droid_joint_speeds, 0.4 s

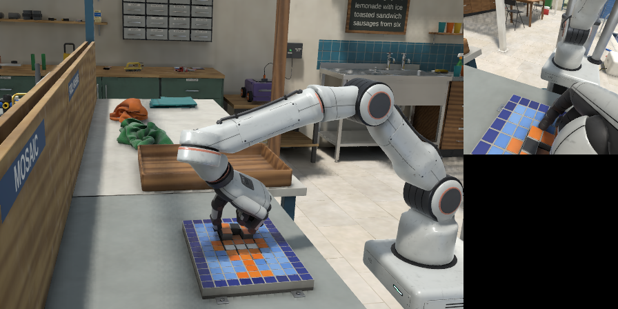R joints -13 39 68 -71 143 143, 588 15 54, 8 -42 -90, -100 -5 -7, 47, tips 22 19 177, 22 111 178, 9 64 89, -14 61 79, -31 60 72. Torso joints 393. Base. Camera 818 1122 549, -18 -95 -27, -98 17 4

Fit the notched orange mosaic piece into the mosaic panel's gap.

[0.08, 0.14, -0.19, -0.20, 0.36, -0.48, 0.77, 0.000, 0.000, 0.000, 0.000, 0.000, 0.000, 0.000, 0.000, 0.000, 0.000, 0.000, 0.000, 0.000, 0.000, 0.000, 0.000, 0.000, 0.000, 0.000]
